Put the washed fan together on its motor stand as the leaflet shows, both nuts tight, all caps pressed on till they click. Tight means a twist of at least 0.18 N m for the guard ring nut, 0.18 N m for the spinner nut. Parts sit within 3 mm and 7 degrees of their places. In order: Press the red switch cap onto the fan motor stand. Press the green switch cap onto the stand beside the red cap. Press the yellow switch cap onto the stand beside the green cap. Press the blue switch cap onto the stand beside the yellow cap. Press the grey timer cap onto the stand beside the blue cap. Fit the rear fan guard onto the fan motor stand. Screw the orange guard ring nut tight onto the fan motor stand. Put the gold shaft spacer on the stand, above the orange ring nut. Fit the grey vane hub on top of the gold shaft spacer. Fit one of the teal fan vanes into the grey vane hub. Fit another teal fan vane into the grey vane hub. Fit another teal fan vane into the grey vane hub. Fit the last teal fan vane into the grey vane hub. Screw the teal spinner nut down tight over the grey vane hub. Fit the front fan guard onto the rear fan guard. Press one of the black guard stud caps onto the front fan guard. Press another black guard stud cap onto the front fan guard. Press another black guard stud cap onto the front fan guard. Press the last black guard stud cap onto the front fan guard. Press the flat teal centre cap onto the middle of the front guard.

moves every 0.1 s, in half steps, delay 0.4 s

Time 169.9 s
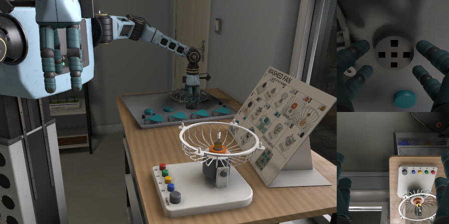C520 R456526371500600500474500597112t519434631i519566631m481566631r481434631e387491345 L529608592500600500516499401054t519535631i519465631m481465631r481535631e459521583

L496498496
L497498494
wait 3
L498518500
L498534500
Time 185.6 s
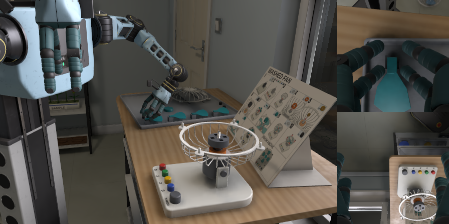C520 R456526371500600500474500597112t519434631i519566631m481566631r481434631e387491345 L477607537440577480467499594020t518518631i519482631m481482631r481518631e457522584

hold
L498500498
L498500496
hold
hold
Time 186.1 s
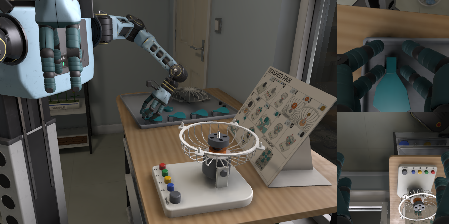C520 R456526371500600500474500597112t519434631i519566631m481566631r481434631e387491345 L477607537440577480467499594020t518518631i519482631m481482631r481518631e457522584

hold
hold
Lt500496500i500505500m500505500r500495500
hold
L500498500t500496500m500505500r500495500
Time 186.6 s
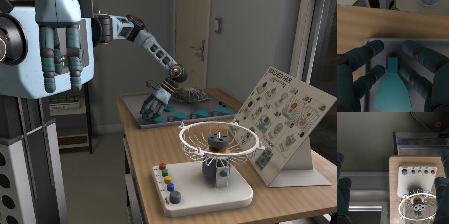C520 R456526371500600500474500597112t519434631i519566631m481566631r481434631e387491345 L477607537440577480467499594020t518518631i519482631m481482631r481518631e458522584

Lt500496500i500505500m500501500r500501500
Lt500496500i500505500r500501499
Lt500496500i500505500
Lt500496500i500505500
Lt500496500i500505500
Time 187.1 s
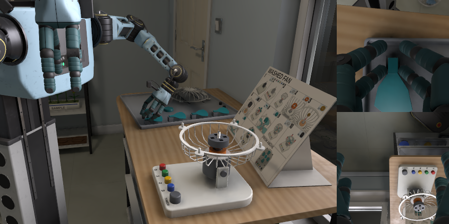C520 R456526371500600500474500597112t519434631i519566631m481566631r481434631e387491345 L477607537440577480467499594012t518515631i519486631m481485632r481516632e458522584

Lt500496500i500505500r500501500
Lt500496500
Lt500498499i500504498m500506498r500496499
Lt500497498i500506497m500508497r500494498
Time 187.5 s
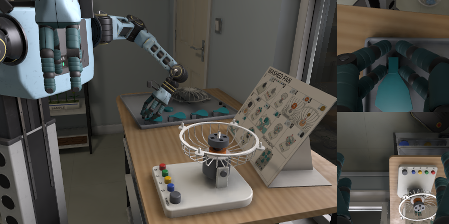C520 R456526371500600500474500597112t519434631i519566631m481566631r481434631e387491345 L478607537440577480467499594003t518510631i519491631m481485631r481517631e458522584

Lm500507498r500494499
Lt500497499
Li500505498
hold
hold
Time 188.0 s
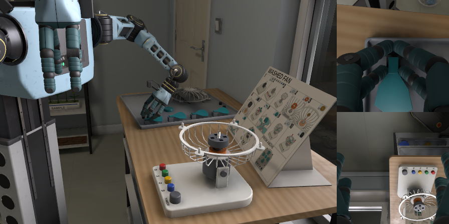C520 R456526371500600500474500597112t519434631i519566631m481566631r481434631e387491345 L478607537440577480467499594000t518507631i519494631m481487631r481515630e458522584

hold
hold
Li500504498
hold
Lt500498499
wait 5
L496500502
hold
hold
hold
L498496500
L498490500
L498484500
